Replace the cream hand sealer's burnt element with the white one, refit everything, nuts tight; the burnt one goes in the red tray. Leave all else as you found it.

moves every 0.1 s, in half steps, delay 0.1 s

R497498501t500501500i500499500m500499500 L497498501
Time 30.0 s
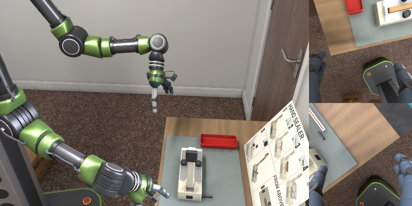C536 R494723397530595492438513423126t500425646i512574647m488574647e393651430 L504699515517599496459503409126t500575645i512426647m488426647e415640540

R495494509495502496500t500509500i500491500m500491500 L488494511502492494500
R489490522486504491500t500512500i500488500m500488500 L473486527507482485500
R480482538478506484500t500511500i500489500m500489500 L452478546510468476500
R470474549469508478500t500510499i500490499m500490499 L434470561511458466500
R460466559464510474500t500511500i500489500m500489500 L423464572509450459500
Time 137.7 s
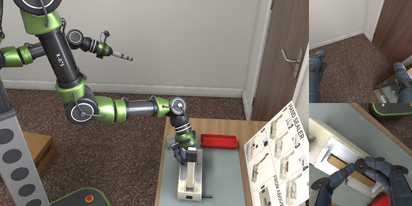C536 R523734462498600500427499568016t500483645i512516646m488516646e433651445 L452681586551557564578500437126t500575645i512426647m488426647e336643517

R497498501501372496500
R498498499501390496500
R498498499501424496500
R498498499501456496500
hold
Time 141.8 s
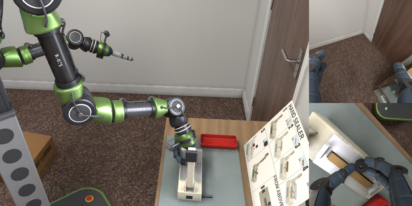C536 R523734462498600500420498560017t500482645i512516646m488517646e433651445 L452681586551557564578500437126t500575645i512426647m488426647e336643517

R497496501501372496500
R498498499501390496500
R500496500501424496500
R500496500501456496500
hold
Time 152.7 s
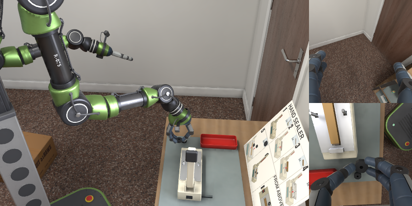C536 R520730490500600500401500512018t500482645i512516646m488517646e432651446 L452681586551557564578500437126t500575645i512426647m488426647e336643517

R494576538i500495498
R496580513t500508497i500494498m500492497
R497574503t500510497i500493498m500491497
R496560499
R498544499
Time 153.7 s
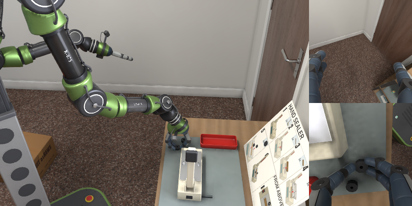C536 R519749497500600500401500515018t500482645i512516646m488517646e442649454 L452681586551557564578500437126t500575645i512426647m488426647e336643517

Rt500503499i500498499m500497499
Rt500501500i500500501m500500501
Rt500499500i500502500m500502500
Rt500497500i500503500m500503500
Rt500496500i500504500m500504500
Rt500495500i500505500m500504500
hold
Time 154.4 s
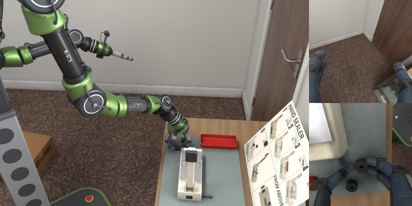C536 R519749497500600500401500515025t500478645i512520646m488521647e442649454 L452681586551557564578500437126t500575645i512426647m488426647e336643517

hold
hold
Ri500501501
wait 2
R498486499
R498466499
R498440499
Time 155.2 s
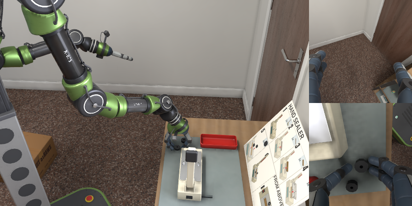C536 R519748497500600500401500515031t500475646i512524647m488523647e441650454 L452681586551557564578500437126t500575645i512426647m488426647e336643517

R499414497
R499404497500502500500
R499412497
R498434499
hold
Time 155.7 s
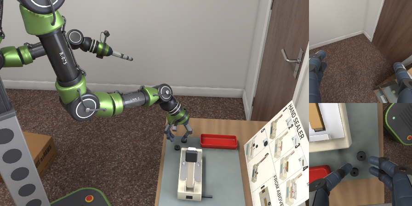C536 R519732497500600500401500516031t500475646i512524647m488523647e436651449 L452681586551557564578500437126t500575645i512426647m488426647e336643517

hold
hold
hold
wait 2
R498496499 L498504499
Re497512497 L498510499e500512500
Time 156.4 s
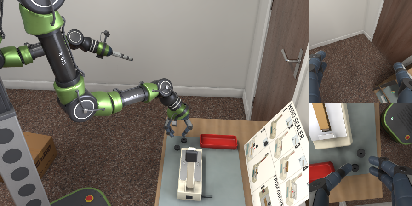C536 R519729497500600500401500516031t500475646i512524647m488523647e435651449 L452681586551557564578500437126t500575645i512426647m488426647e336643517

Re495520496 L498518499e500520500
Re493530496 L499524497e500528500
Re494536494 L499530497e500534500
Re494540494 L497538497e500540500
Re494546494 L496544499e500546500
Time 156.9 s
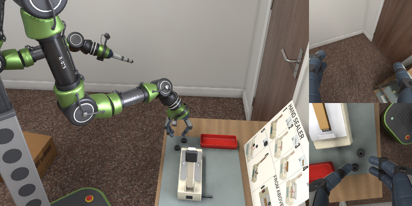C536 R519729497500600500401500516031t500475646i512524647m488523647e434656448 L452685586551557564578500437126t500575645i512426647m488426647e336649517

Re493550496 L498548499e500550500
Re493554496 L498552499e500554500
Re495556496 L498554499e500556500
R499498497e495558496 L498558499e500558500
Re497558497 L498558499e500558500
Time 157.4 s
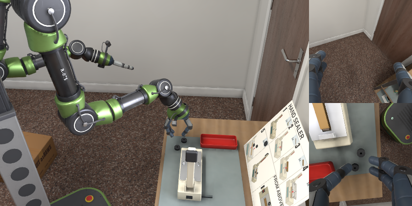C536 R519729497500600500401500516031t500475646i512524647m488523647e433666447 L452695586551557564578500437126t500575645i512426647m488426647e336659517

Re498558499 L498558499e500558500
Re500558500 L498558499e500558500
Re502558501 L499556497e500558500
Re501558503 L499552497e500558500
Re503554503 L499548497e500554500
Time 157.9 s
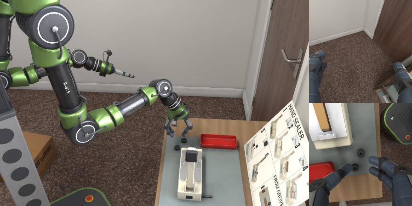C536 R519729497500600500401500516031t500475646i512524647m488523647e433678447 L452707586551557564578500437126t500575645i512426647m488426647e336670517

R498500499e503548503 L498544499e500548500
Re503540503 L498538499e500540500
Re503532503 L498532499e500532500
Re503526503 L498524499e500526500
L498518499e500518500
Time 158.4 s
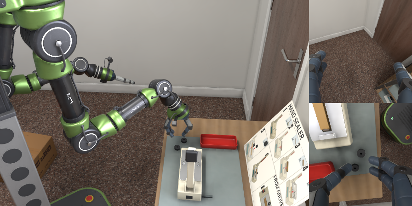C536 R519729497500600500401500516031t500475646i512524647m488523647e434686448 L452715586551557564578500437126t500575645i512426647m488426647e336678517

hold
hold
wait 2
Rt500499500m500501500
Rt500493502i500506502m500507502
Rt500478505i500522504m500522504
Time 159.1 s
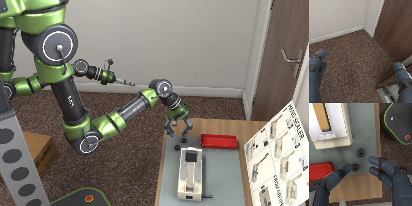C536 R519729497500600500401500516032t500475646i512524647m488524647e434687448 L452717586551557564578500437126t500575645i512426647m488426647e336679517

Rt500466503i500534502m500534502
Rt500461499i500542498m500542498
Rt500469496i500532496m500531496
Rt500482496m500518496
hold
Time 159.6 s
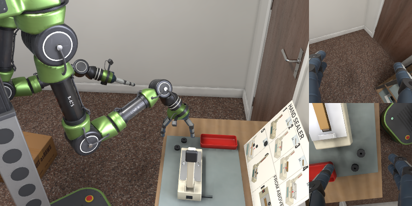C536 R519729497500600500401500516124t500429647i512571648m488570648e434687448 L452717586551557564578500437126t500575645i512426647m488426647e336679517

Ri500502499
R499500496t500503499i500497499m500497499
R507500477499498497500t500512500i500488500m500489500
R517502453m500488500
R531504422499496497500t500511500i500489500m500488500
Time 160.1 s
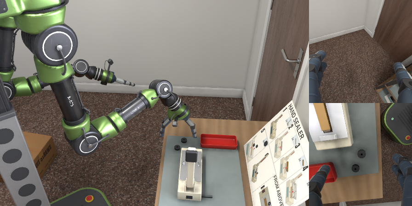C536 R520729494500600500401500516112t500435646i512564647m488564647e433687447 L452717586551557564578500437126t500575645i512426647m488426647e336679517

R540506400499496497500t500510499i500490499m500489499
R547508387499496496500t500510500i500490500m500489500
R547506385499496496500t500510500i500489500m500488500
R540504401t500511499i500488498m500487496
R531504422499498497500t500511496i500489495m500488492
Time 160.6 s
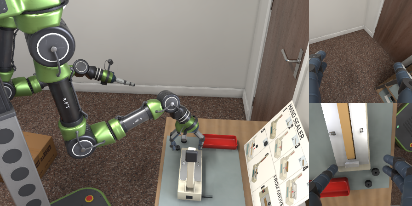C536 R529731474502600500401502513080t500450646i512548647m488546646e431687445 L452717586551557564578500437126t500575645i512426647m488426647e336679517

R518502451499498497500t500511491i500488489m500487485
Rt500513485i500487486m500488488
Rt500512487i500488489m500489492
Rt500511492i500489494m500489497
R499498497t500511497i500491498m500494499
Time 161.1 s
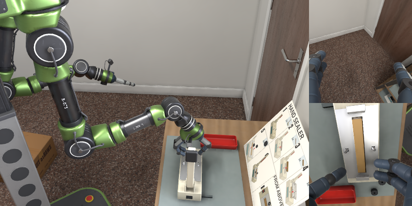C536 R531731468503600499401503512041t500469630i512528631m488527631e431687444 L452717586551557564578500437126t500575645i512426647m488426647e336679517

Rt500506500m500495500
Rt500505500
Rt500505498i500496499m500495499
R498502499t500501500i500499500m500499500
R498520499
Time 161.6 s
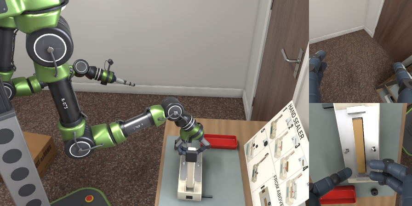C536 R531731468503600499401503512026t500478629i512521630m488521630e431687444 L452717586551557564578500437126t500575645i512426647m488426647e336679517

R498542499500502500500t500499501
R498550499
R500546500
R500530500
R498516499
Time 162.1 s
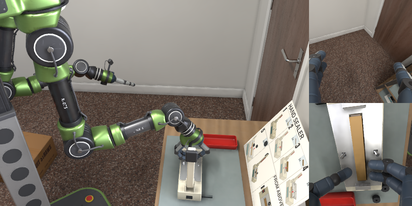C536 R531739468502600499401503513027t500477630i512521631m488521631e430687444 L452717586551557564578500437126t500575645i512426647m488426647e336679517

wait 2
R498500499
hold
Rt500503500i500497500m500497500
Rt500505500i500495500m500495500
Rt500505500i500495500m500495500
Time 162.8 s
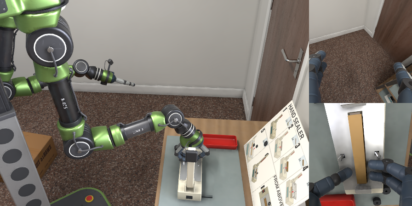C536 R531740468503600499401503513023t500479629i512519631m488519631e430687444 L452717586551557564578500437126t500575645i512426647m488426647e336679517

Rt500505500i500495500m500495500
Rt500505500i500495500m500495500
Rt500505500i500495500m500495500
Rt500505500i500500499m500501500
Rt500502499i500498499m500498499
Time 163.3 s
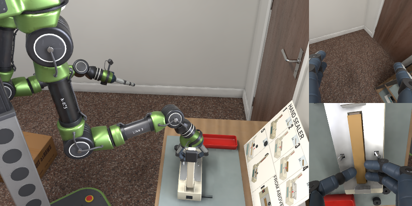C536 R531740468503600499401503513012t500486630i512515631m488515631e430687444 L452717586551557564578500437126t500575645i512426647m488426647e336679517

Rt500502498i500497498m500497498
Rt500503498i500495499m500495498
Ri500496499
hold
Rm500497499
hold
Rt500503499i500496499m500496499
hold
Rt500504498i500496498m500495498
hold
Rt500506497i500495497
R500500500
Ri500494497m500494497
Rt500507496m500493497
R500498500
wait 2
R500496500
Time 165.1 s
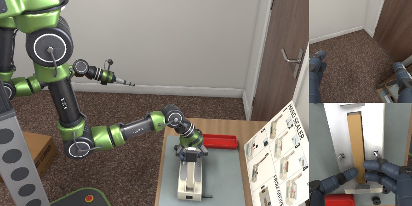C536 R531739468503600499401503513009t500487628i512513631m488513631e430687444 L452717586551557564578500437126t500575645i512426647m488426647e336679517

hold
R501494498
hold
R501492498
R500492500
R500490500
R500486500
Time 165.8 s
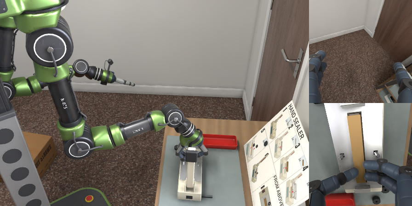C536 R531739468503600499401503513008t500488628i512513631m488513631e430687444 L452717586551557564578500437126t500575645i512426647m488426647e336679517

R500484500
hold
hold
hold
hold
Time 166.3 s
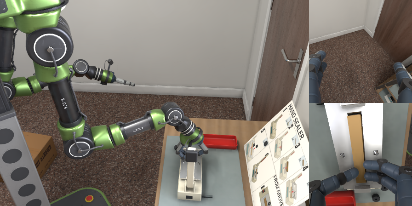C536 R531737468503600499401503513008t500488628i512513631m488513631e430687444 L452717586551557564578500437126t500575645i512426647m488426647e336679517

R498484499
R498474499
R498466499
R498466499
hold
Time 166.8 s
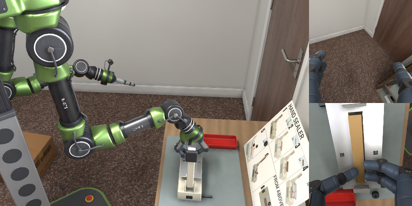C536 R531733468503600499401503513007t500488628i512512631m488512630e431687444 L452717586551557564578500437126t500575645i512426647m488426647e336679517

R499484497i500494497
hold
R498496499
hold
hold
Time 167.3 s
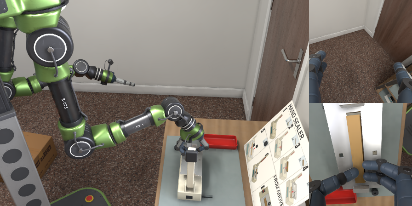C536 R531731468503600499401503513006t500488628i512512630m488511630e431687444 L452717586551557564578500437126t500575645i512426647m488426647e336679517

R523498495500502500500
R549498490500506500500
R573496488500508500500
R586496486500510500500
R590494487498510499500
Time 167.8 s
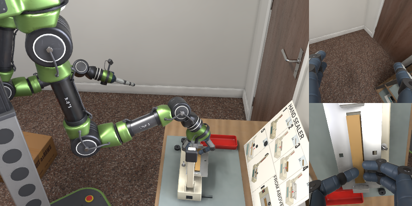C536 R541731467502600499401502516005t500489628i512511630m488511630e439686447 L452717586551557564578500437126t500575645i512426647m488426647e336679517

R591494485498510499500
R591496485498510499500
R587500484499510497500
R576520486499508497500
R560542490501506498500
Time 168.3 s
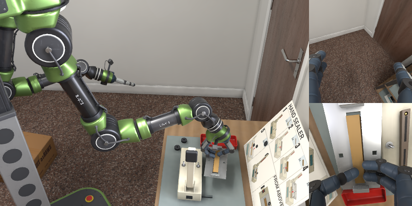C536 R558732464502600498403503523005t500489627i512511630m488511630e456683450 L452717586551557564578500437126t500575645i512426647m488426647e336679517

R538566493500504500500
R518580497t500503499i500497499m500497499
R504580499t500498505i500500503m500500503
R498558499t500499505i500498503m500498503
Rt500500504i500498502m500498502
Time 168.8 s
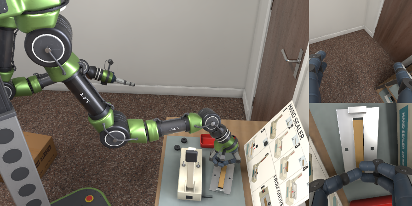C536 R563746463502600498403502525000t500493628i512507630m488507630e461681450 L452717586551557564578500437126t500575645i512426647m488426647e336679517

Rt500501500i500499500m500499500
R498502499t500505497i500496498m500496498
Rt500508495i500494497m500494497
Ri500494497
R498490499t500505497i500496498m500496498
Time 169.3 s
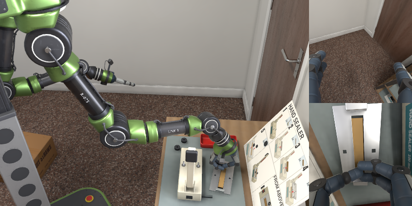C536 R563747463502600498403503525000t500496627i512503629m488503629e461681450 L452717586551557564578500437126t500575645i512426647m488426647e336679517

R498464499t500497499i500503499m500503499
R491436501t500487502i500512501m500512501
R473414504499498502500t500482502i500517501m500517501
R447412508501494503500
R412434514501490504500
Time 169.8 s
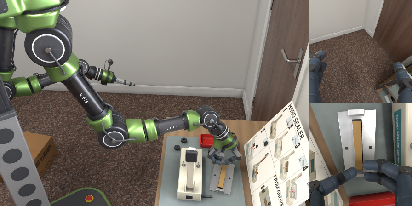C536 R560736463502600498403502524019t500481629i512517630m488517630e458682450 L452717586551557564578500437126t500575645i512426647m488426647e336679517

R383462517503486505500
R366486520502484507500
R368496519502486507500
R390498517502488507500
R419498512
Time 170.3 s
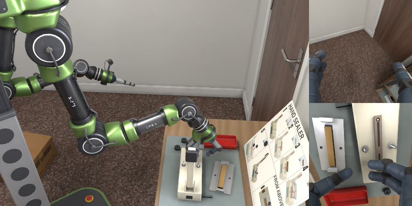C536 R537732467499600500401499515026t500478629i512521630m488521630e438687446 L452717586551557564578500437126t500575645i512426647m488426647e336679517

R451500508501494503500
hold
R489500501
hold
hold
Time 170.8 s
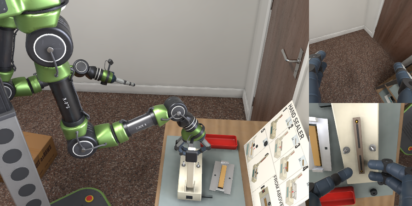C536 R531732468498600500401498512026t500478629i512521630m488521630e433687445 L452717586551557564578500437126t500575645i512426647m488426647e336679517

hold
R498520499t500501500
R498538499499500502500t500507497i500495498m500495498
R498548499t500503500i500497500m500497500
R498542499t500507496i500494498m500494498
R498526499t500514491i500488495m500488495
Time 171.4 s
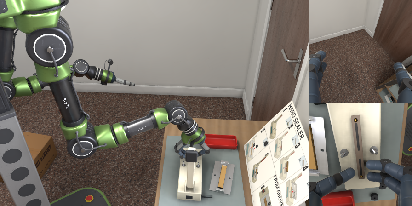C536 R531738468497600500401497512017t500483628i512517630m488517630e433687445 L452717586551557564578500437126t500575645i512426647m488426647e336679517

Rt500499502i500501501m500501501
hold
Rt500491506
R498500499i500503501m500503501
hold
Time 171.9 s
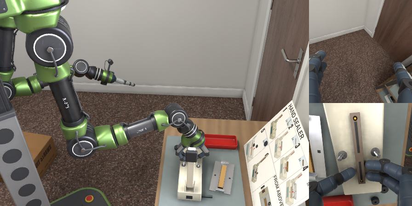C536 R531740468497600500401497512018t500482629i512517630m488517630e433687445 L452717586551557564578500437126t500575645i512426647m488426647e336679517

Rt500504500i500496500m500496500
Rt500505500i500495500m500495500
Rt500505500
Rt500505500i500495500m500495500
Rt500505500i500495500m500495500
Rt500505500i500495500m500495500
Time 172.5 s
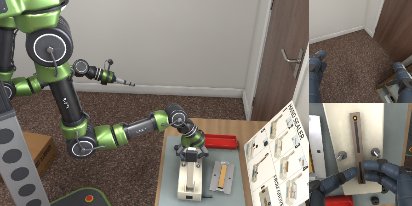C536 R531740468497600500401497512007t500488630i512512631m488512631e433687445 L452717586551557564578500437126t500575645i512426647m488426647e336679517

Rt500501499i500499499m500499499
Rt500503498i500498498m500498498
Rt500503497i500497497m500497497
Rt500505498i500495498m500495498
Rt500505498
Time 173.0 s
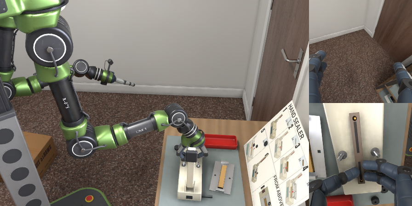C536 R531740468497600500401497512005t500490629i512512631m488512631e433687445 L452717586551557564578500437126t500575645i512426647m488426647e336679517

Rt500506497i500494497m500494497
hold
Rt500507496i500493496m500493496
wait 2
R498494499t500508495i500492496m500492496
R498488499
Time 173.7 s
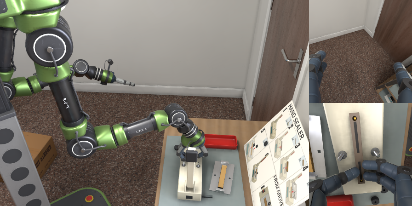C536 R531740468497600500401497512005t500490629i512511631m488511631e433687445 L452717586551557564578500437126t500575645i512426647m488426647e336679517

R498480499
R498474499
R500466500
R500464500
R499472497
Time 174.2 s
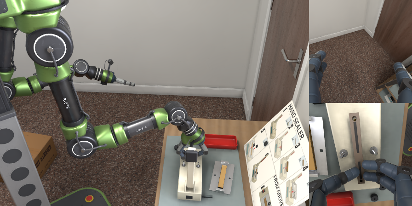C536 R531735468497600500401497512005t500490629i512511631m488511631e433687445 L452717586551557564578500437126t500575645i512426647m488426647e336679517

R499482497
hold
R498496499
hold
hold
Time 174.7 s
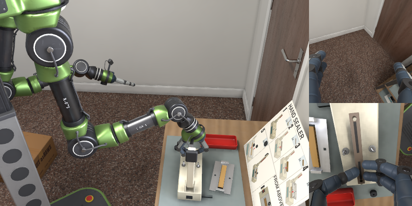C536 R531733468497600500401497512005t500490629i512511631m488511631e433687445 L452717586551557564578500437126t500575645i512426647m488426647e336679517

R506482506504514501500
R515466513508528501500
R528458524512550502500
R538460531516568503500
R547468536518580504500
R549476537520586504500
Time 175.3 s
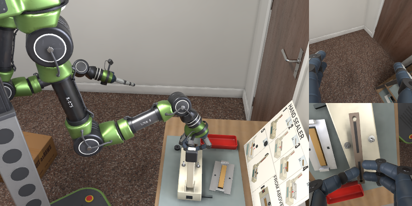C536 R536727472497600508408494538005t500489629i512511631m488511631e442686448 L452717586551557564578500437126t500575645i512426647m488426647e336679517

R549484537520588502500
R550490535522590503500
R548496534522590503500
R549500532522590505500
R547506532523590505500
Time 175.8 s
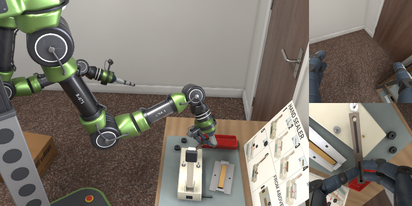C536 R546725479503597522445483582005t500489629i512511631m488511631e455683453 L452717586551557564578500437126t500575645i512426647m488426647e336679517

R545508531524590503500
R543512530524590503500
R541514528524590503500
R540518527524590503500
R538518527525588502500
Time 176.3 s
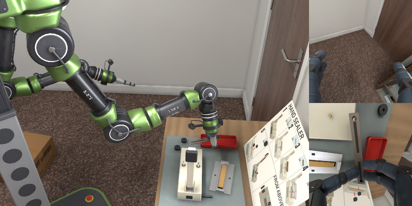C536 R555727486518593532501468595005t500489629i512511631m488511631e465679457 L452717586551557564578500437126t500575645i512426647m488426647e336679517

R534520525525588502500
R529522526524590503500
R528522526523590505500
R523520526523590505500
R519518525521590507500
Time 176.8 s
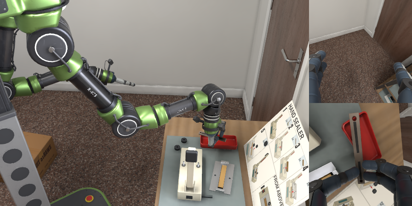C536 R562732491535589530554454571005t500489629i512511631m488511631e471676459 L452717586551557564578500437126t500575645i512426647m488426647e336679517

R517514526520590510500
R513512525521590513500
R511508525520590515500
R507506523522588517500
R507502523521588519500
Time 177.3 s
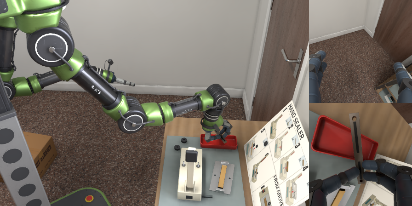C536 R566735496544588517586453520005t500489629i512511631m488511631e476672461 L452717586551557564578500437126t500575645i512426647m488426647e336679517

R505500523523588520500
R503500522522588522500
R502498520522588522500
R501498517522588522500
R499496516522588522500
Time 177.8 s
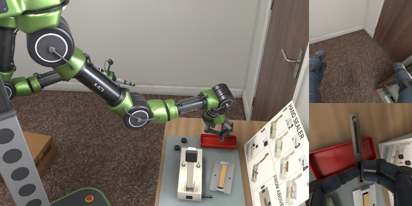C536 R567736500538592505586467461004t500489629i512511631m488511631e480669462 L452717586551557564578500437126t500575645i512426647m488426647e336679517

R499496516522586522500
R498498514520586523500
R498498512520586523500
R496500511517588524500
R496500511517588524500
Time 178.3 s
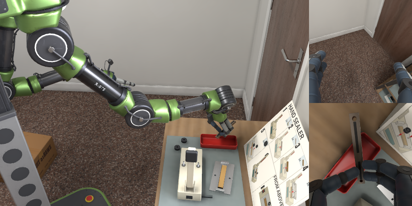C536 R567735503525597499552486416005t500489629i512511631m488511631e481669461 L452717586551557564578500437126t500575645i512426647m488426647e336679517

R494504511516588524500
R495508509514586523500
R496512507510572520500
R496516505508556515500
R497512501506534508500
